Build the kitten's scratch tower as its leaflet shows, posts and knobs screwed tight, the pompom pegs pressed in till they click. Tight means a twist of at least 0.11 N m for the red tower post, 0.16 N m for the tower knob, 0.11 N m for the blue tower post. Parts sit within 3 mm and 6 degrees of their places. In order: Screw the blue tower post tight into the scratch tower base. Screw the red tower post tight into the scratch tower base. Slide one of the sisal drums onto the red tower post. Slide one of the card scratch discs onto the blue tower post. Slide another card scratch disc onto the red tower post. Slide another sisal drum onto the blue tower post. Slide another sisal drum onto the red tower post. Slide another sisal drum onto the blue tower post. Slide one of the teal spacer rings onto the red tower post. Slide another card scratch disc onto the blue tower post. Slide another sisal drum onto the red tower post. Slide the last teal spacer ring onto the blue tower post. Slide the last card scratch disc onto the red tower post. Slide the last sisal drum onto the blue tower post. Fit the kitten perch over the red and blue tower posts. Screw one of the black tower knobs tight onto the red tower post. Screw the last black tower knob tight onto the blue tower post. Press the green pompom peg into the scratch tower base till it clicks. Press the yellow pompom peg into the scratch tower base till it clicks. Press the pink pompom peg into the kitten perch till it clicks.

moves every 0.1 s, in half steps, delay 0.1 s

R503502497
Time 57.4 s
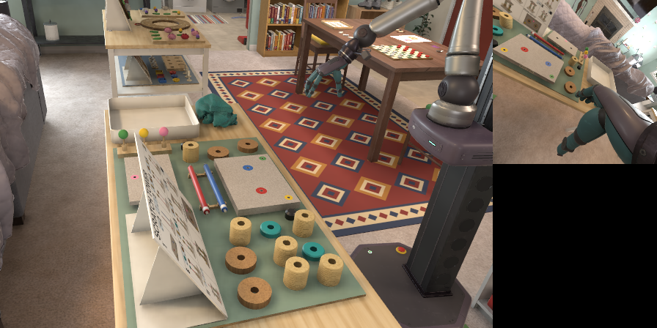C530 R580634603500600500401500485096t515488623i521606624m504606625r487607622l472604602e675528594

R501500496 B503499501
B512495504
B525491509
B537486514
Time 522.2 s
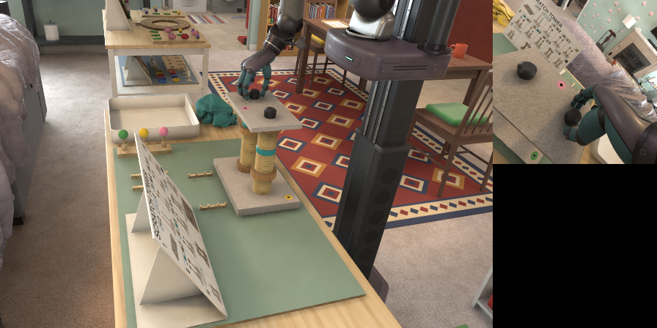C530 R514619551500600501420500441044t515517624i523576625m506577625r490540566l479540559e531488531

R505498505499360498500
R505500505499360498500e475534493
R502500507501360498500
R502500507501360498500
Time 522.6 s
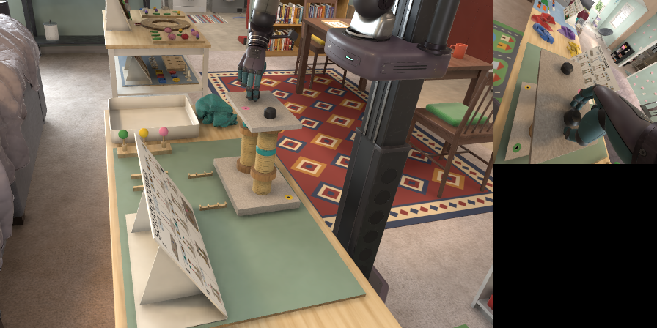C530 R514618552499600500489500401044t515517624i523576625m506577625r490540566l479540559e526493535

R501500504501360498500
R501500504501360498500
R501500502501360498500
R499500502501360498500
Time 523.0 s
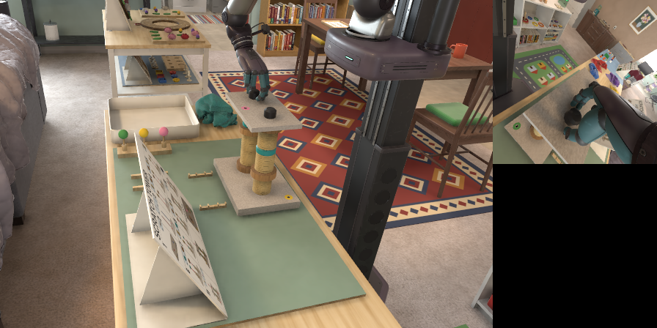C530 R514619552499600500566500425044t515517624i523576625m506577625r490540566l479540559e525498528

R499500502502360501500
R499500502502360501500
R499498502502370501500e555508417
R499498502500410500500
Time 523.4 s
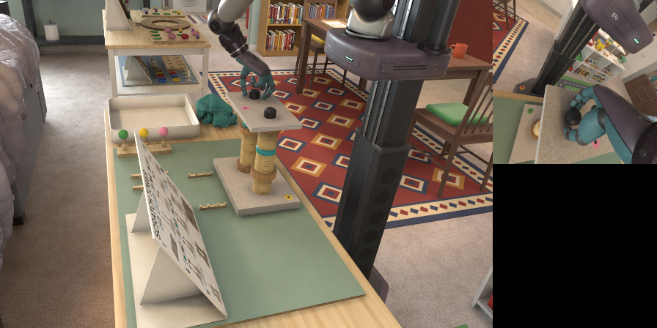C530 R514619552500600500600500497044t515517624i523576625m506577625r490540566l479540559e530500517

R499498502500454500500
hold
Rt500507500i500493500m500493500
R501500502502500501500t500512500i500488500m500488500
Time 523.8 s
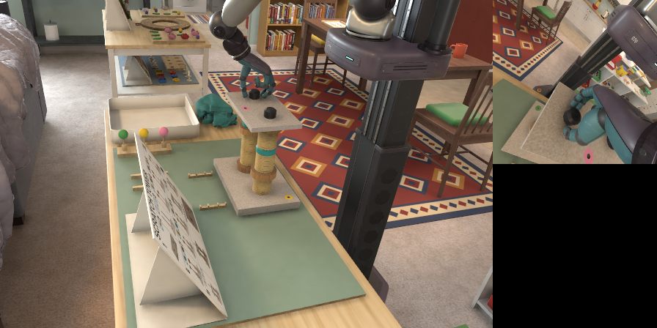C530 R514618552500600499596500527044t515517624i523576625m506576625r490540566l479540559e535500509

Rt500508500i500492500m500492500
Rt500504499i500499499m500499499r500500499
R501500502t501511497i499497498m500499498r500500497l500500498
Rt502518495i499493498m500495498
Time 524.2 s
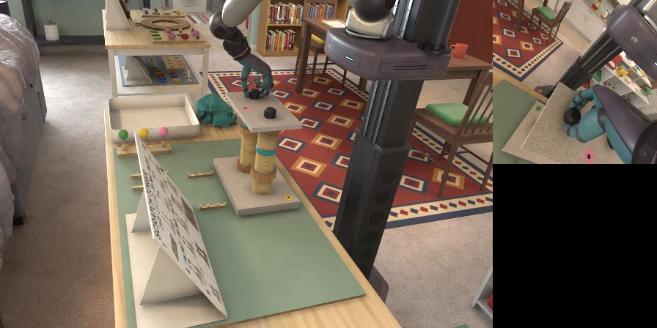C530 R514619552500600500596500527031t515523624i524570625m506569625r490540566l479540559e536501509

Rm500494498r500500497l501500497
Ri499491498m500493498r500500497
Rt501517496i499490498r500500497l501501498
Rr500500497l500500498
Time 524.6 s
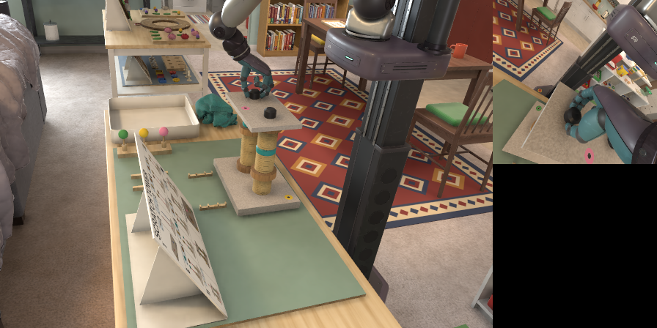C530 R514619552500600500596500527029t515525624i524569625m506569624r490540562l479540556e535501509

Ri499491498r500500497l500500498
hold
Rr500501497l500501498
hold
hold
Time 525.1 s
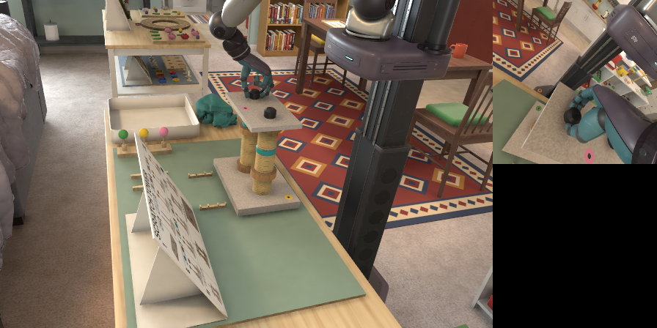C530 R514619552500600500596500527028t515525624i524569625m506568624r491540558l479540553e536501509

Rt502522493i498489497m499491497r499501499l500501499
Rt503528490i498486496m499488496l500501499
Rt503529490i498485496r499502499
Rt504530490i498484496m500487496
R503498503500506500500
R501498502500528500500t504530489
R501500502500552500500
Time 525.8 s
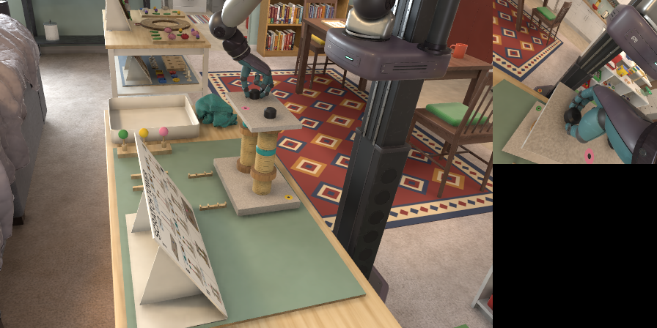C530 R514619552500600500596500526027t515525624i524568625m506567625r490542556l478542551e535501509

R501500502500568500500
R501500502498574499500
R501500502498576499500
R501500502498578501500
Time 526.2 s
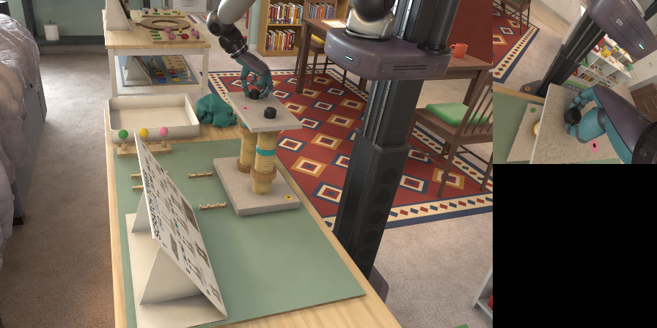C530 R514619552500600501600500492027t515525624i524568625m506567625r490542556l478542551e531502514

R501500502499578502500
R501498502499574502500
R501498502500558500500
R502498501500542500500t510530489m499486494
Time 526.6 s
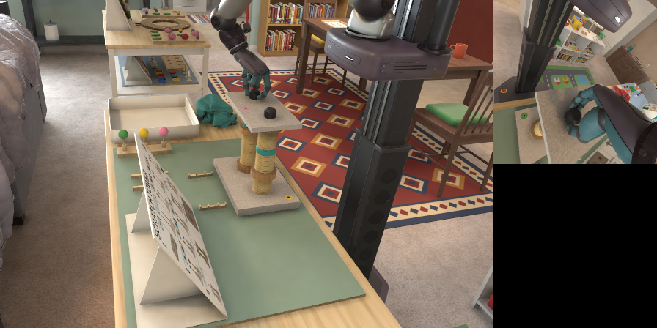C530 R514619552500600500586500449027t510526624i524567625m507568625r490542556l478542551e527501521

R500500500500530500500
R502500501500496500500t513530489m499485494
hold
hold
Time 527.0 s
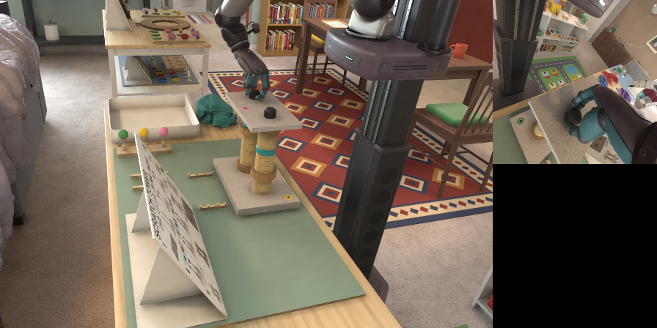C530 R514619552501600500575500434027t509526623i525567625m507569625r490542556l478542551e525501523

Rt513531489i497485495
hold
Rt509524493i497489497m499489497
Rt503508498i499496499m500496499
Rt500499500i500501500m500501500
Rt500497500i501503500m500503500
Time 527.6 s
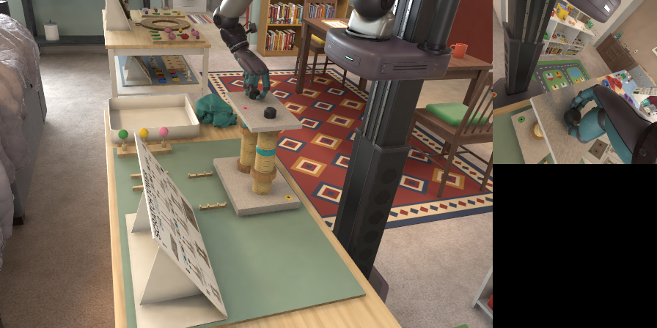C530 R514619552501600500580500439029t511525624i524568625m507569625r490542556l478542551e526501522

Rt500496500i500505500m500505500
Rt503491500i500510500m500511500r500500503l501498502
Ri499507500m500506500r500499504l500499503
R501498502t503496500r500498507l501498506
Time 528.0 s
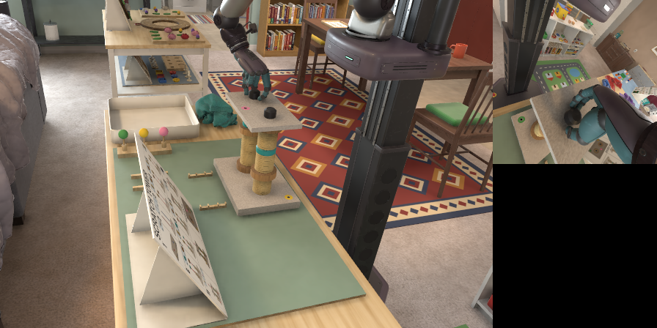C530 R514619552501600500579500439043t512518624i524576626m507577625r490542558l479541552e526501523

Rr500500504l500499505
Rr500500503l500500503
Rr500500502l500500502
Rr500500502
Rr500500502
Rr500500501l501500501
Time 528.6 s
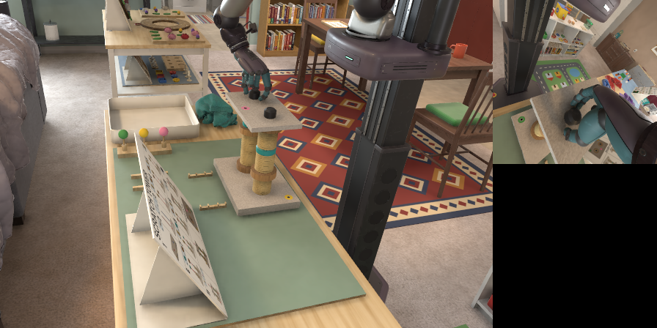C530 R514619552501600500579500439047t514516624i524577625m507578625r490541565l478539559e526501523

Rr500499501
hold
R501494502r500499501
R502470501
R499446502
R482434506498512501500
R458442511498528501500
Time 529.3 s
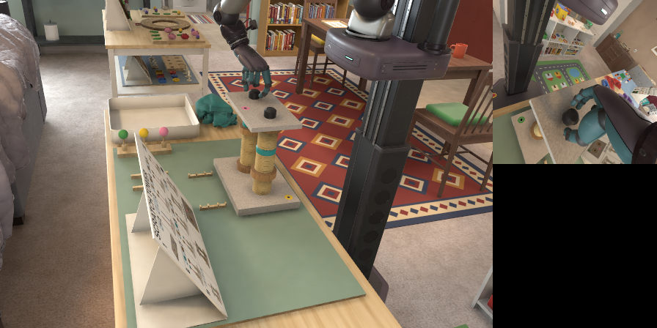C530 R514615552500600500579500439047t514516624i524577625m507578625r490540566l479539559e528498523

R423474519495550503500
R399506523493568502500
R383532527491578504500
R376540529491584504500
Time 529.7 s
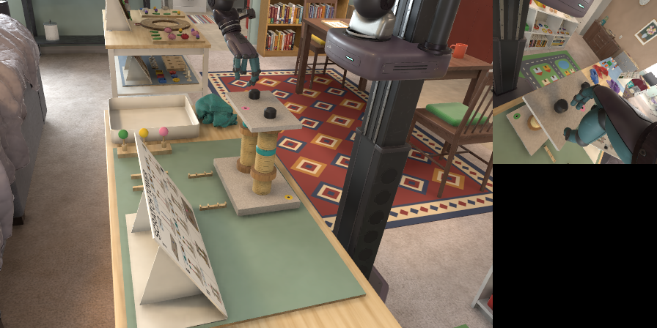C530 R503608554499600498562499422047t514516624i524577625m507578625r490540566l479539559e526496529

R374542529491584504500
R374542529490586506500
R375542527490586506500
R375542527490586506500
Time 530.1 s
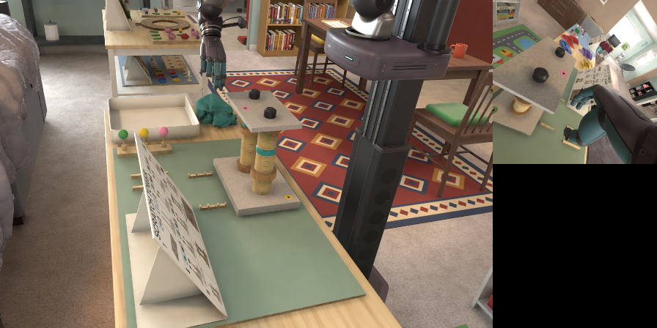C530 R481615559496600495518495402047t514516624i524577625m507578625r490540566l479539559e516505540

R373542524492586506500
R373542524492586506500
R373544524492586506500
R375542527492586506500
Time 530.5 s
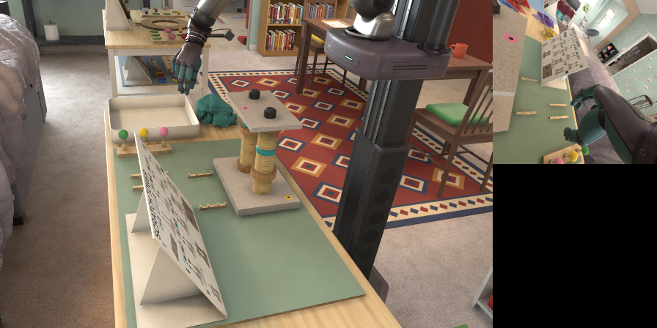C530 R459623563491599493468490406047t514516624i524577625m507578625r490540566l479539559e511513547

R375542525492586506500
R375542525492586506500
R374542522492586506500
R374542522492586506500
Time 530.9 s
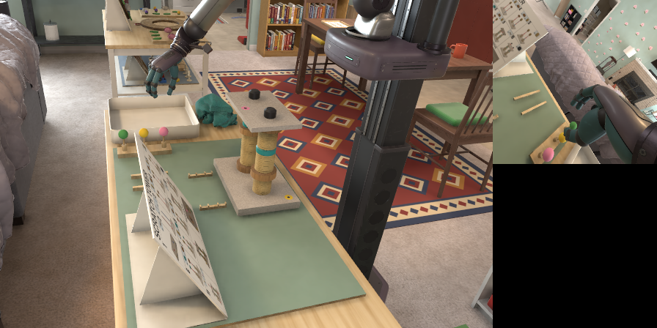C530 R437630567485599494427485433047t514516624i524577625m507578625r490540566l479539559e508521550

R374542522492586506500
R380540522493582504500
R404532518495568505500
R430522512497550503500
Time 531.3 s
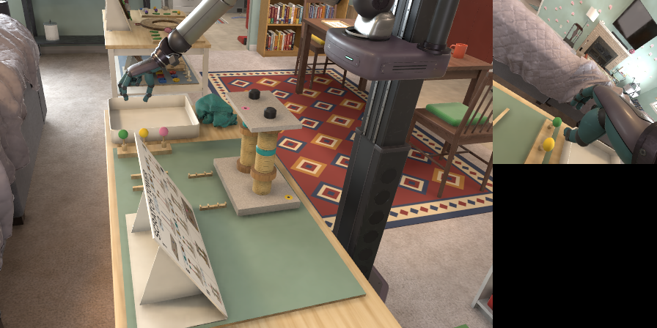C530 R415637571482598497405481477047t514516624i524577625m507578625r490540566l479539559e506532551

R461514508499532504500
R476508504501518502500
R489504503501510502500
hold
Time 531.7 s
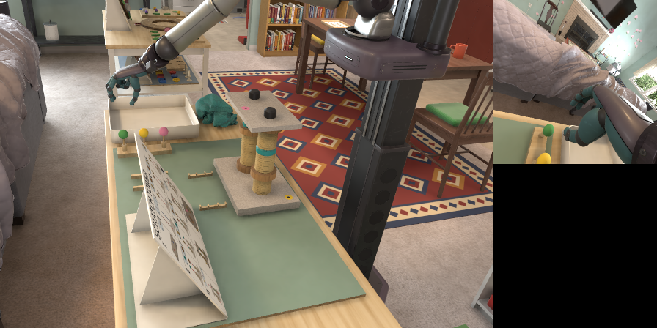C530 R405641573480598500402480500047t514516624i524577625m507578625r490540566l479539559e505538552

hold
hold
hold
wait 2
R505498497
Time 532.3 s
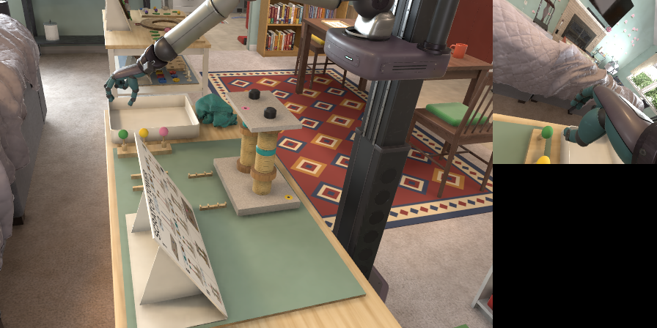C530 R404641573479598501402479502047t514516624i524577625m507578625r490540566l479539559e505539552

hold
hold
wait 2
R504504501e501508498
R504516501e501522496
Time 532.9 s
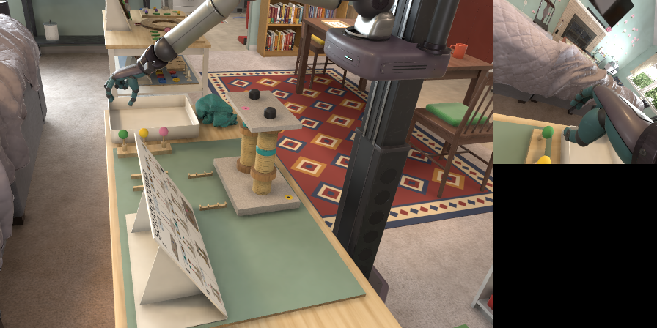C530 R404641573479598501402479502047t514516624i524577625m507578625r490540566l479539559e505539551

R502534499e499542498
R502552499e500556500
R502560501e499564502
R504564501e499566502
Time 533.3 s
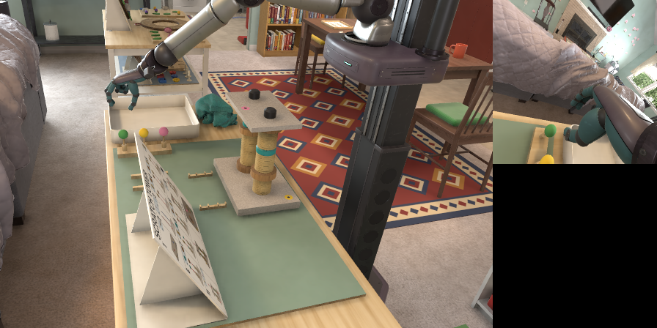C530 R404646573479598501402479502047t514516624i524577625m507578625r490540566l479539559e505544551

R504556501e499560502
R504542501e500546500
Re500528500
Re500512500
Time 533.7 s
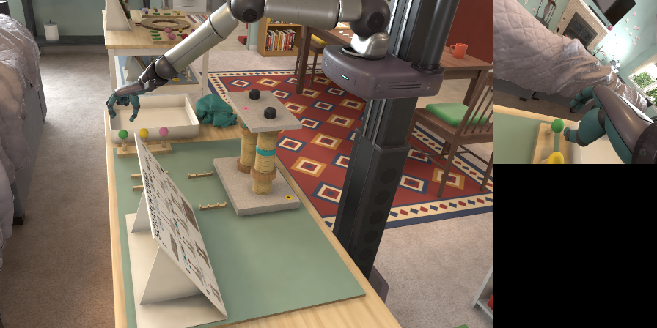C530 R404656573479598501402479502047t514516624i524577625m507578625r490540566l479539559e505554551

hold
hold
hold
hold
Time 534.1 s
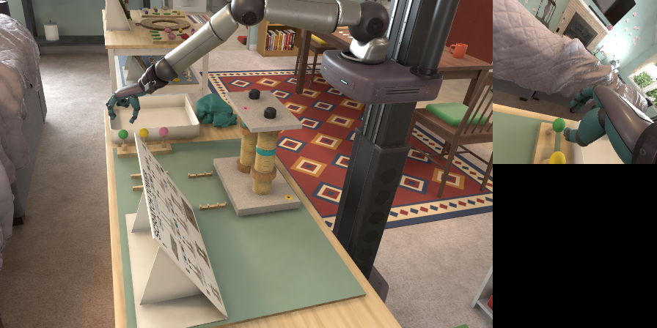C530 R404657573479598501402479502047t514516624i524577625m507578625r490540566l479539559e505555551

R500518500
R499538502498500499500
R498556501
R498558501t501505501i500495500m500495500
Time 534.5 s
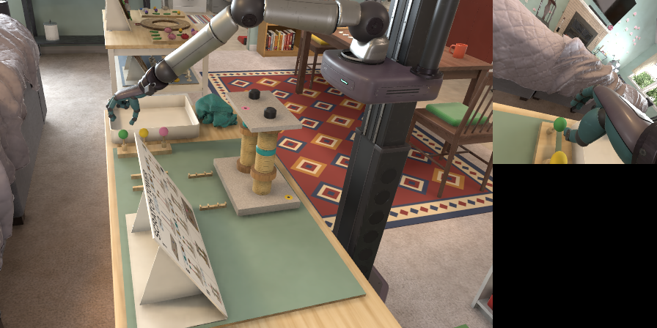C530 R404660573479598501402479502047t514516624i524577625m507578625r490540566l479539559e505558552

R500554500
R502544501i500495500m500495500
R502528501t500505500i500495500m500495500
Rt500505500i500495500m500495500
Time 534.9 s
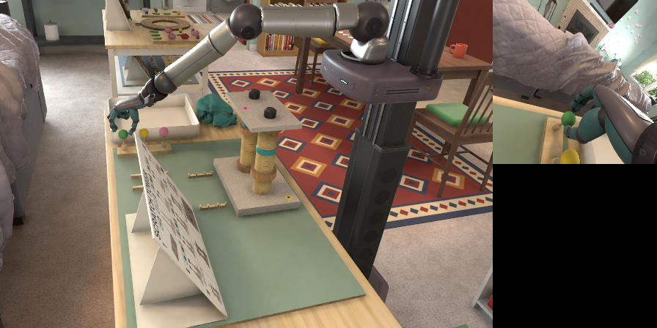C530 R404669573480598500402480502037t515520625i524573625m507573625r490540566l479539559e505567555

R504502501500502500500t500506500i500495500m500495500
Rt500506500i500495500m500495500
Rt500504499i500498500m500498500
Rt501512497i499495499m499495498r500501498l500500498
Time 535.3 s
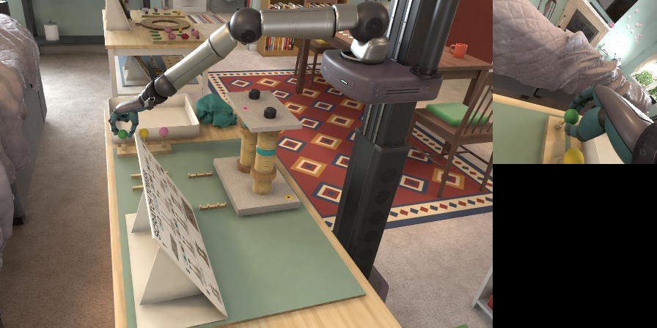C530 R403671573480598500402480503029t515524625i524568626m507568626r490540566l479539559e505569555

Rt502520494i499492497m499492496r500500497
Rt502521494i499490497m499491496l501500497
Rt501522494i499488497m500490497r500500497
Rt501521494m500490497r500500497l501501498
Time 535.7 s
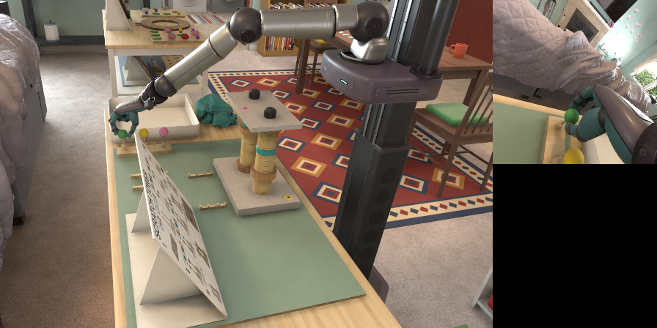C530 R403671573480598500402480503027t515526624i524568625m506568625r490540564l479540557e505569555

Rl500500498
R502494499r500500497l500500498
R502472499
R502444499t502521494i498489497r500501497l500501498
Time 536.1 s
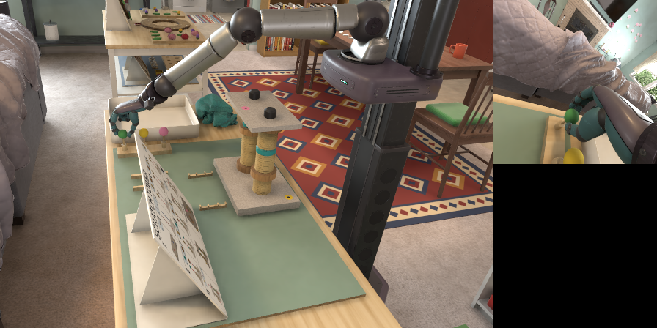C530 R403671573480598500402480503027t515526625i524567626m506567625r490540561l479540555e505569555

R504414499
R504398499e502414478
R504390499r500501498l500501498
R512394503500498500500
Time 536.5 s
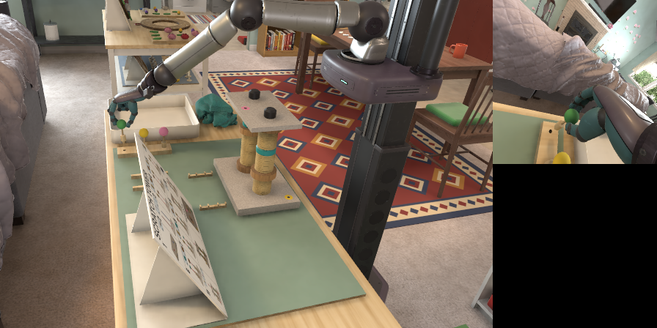C530 R403659573480598500402480503027t515526625i524567626m506567625r490541558l478541553e505558553

R543422509500492500500
R579454521500488500500r499501499
R610484529500484500500
R624498533500480500500e513456481
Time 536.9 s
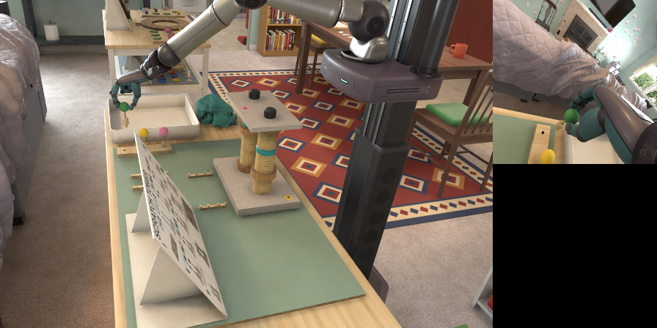C530 R409645574480598500402480500027t515526625i524567626m506567625r490542556l478542551e507542550

R629506535500478500500e511466489
R631510535500478500500e509472498
R631510535500478500500e504482507
R631510535500478500500
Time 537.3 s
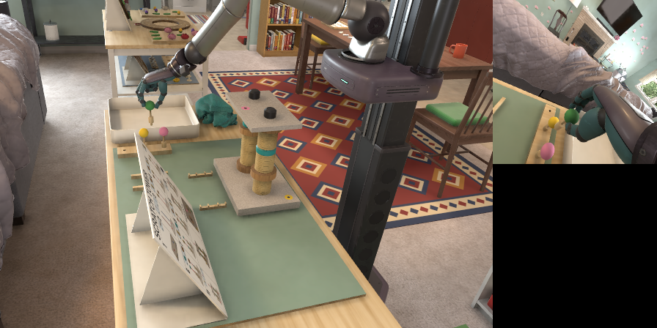C530 R430645580479598498403479488027t515526625i524567626m506567625r490542556l478542551e509535547

R631512535498478499500
R631512535498478499500
R631512535498478499500
R632512533498478499500e495508536
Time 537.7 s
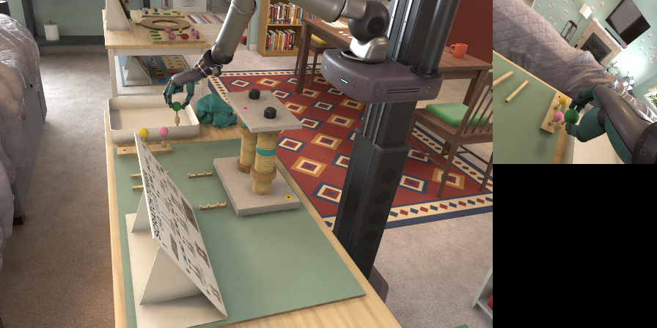C530 R452647586479598495405479476027t515526625i524567626m506567625r490542556l478542551e510533550

R631512535501478498500
R631514535501478498500
R631514535498478499500
R633514536498478499500
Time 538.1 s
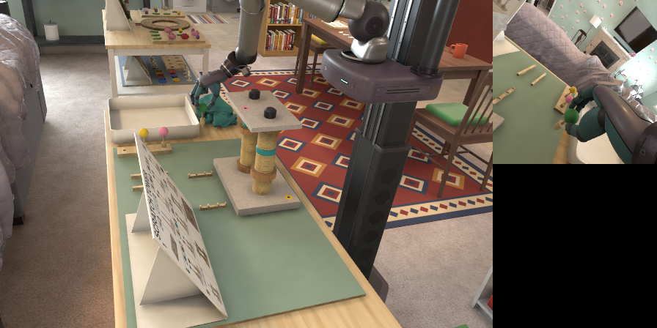C530 R474649591480598493409479464027t515526625i524567626m506567625r490542556l478542551e509534557

R632512533498478499500e491540558
R631514529499478498500
R631518512499478498500
R628524493498480499500
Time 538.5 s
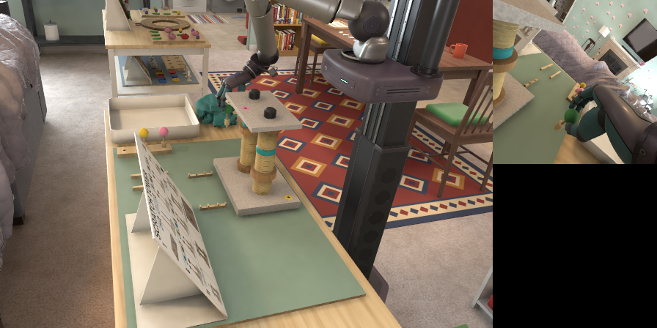C530 R496651597481598490414479453027t515526625i524567626m506567625r490542556l478542551e508539566

R621528464500482500500
R611532443500484500500
R592534425500484500500e492556492
R575532421500486500500
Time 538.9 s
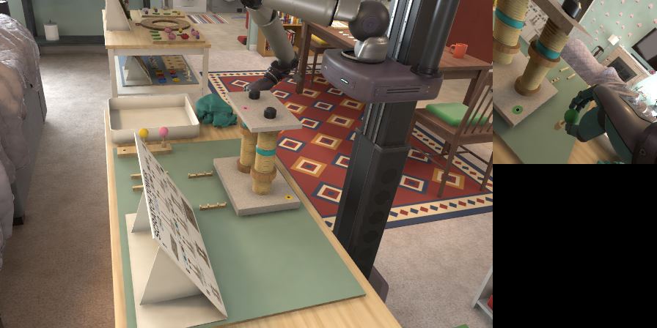C530 R517655593482598488420479444027t515526625i524567626m506567625r490542556l478542551e507548573

R549528416t503521494i498488496r500501500
R528522418
R511518428
R503512443
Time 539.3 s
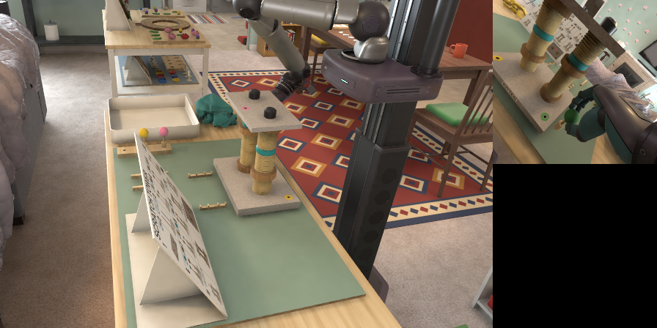C530 R527661579483598487424479439027t515526625i524567625m506567625r490543556l478542551e505555569

R500508463
R502504478
R501502490498500499500
R501500496
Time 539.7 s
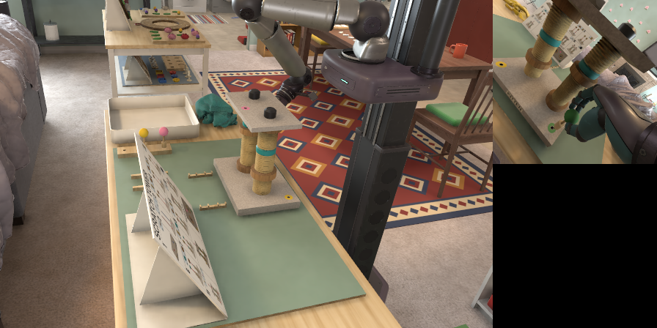C530 R527662571483598487424479439027t515526625i524567625m506567625r490543556l478542551e505555564

hold
hold
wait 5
R499502502
R501504502
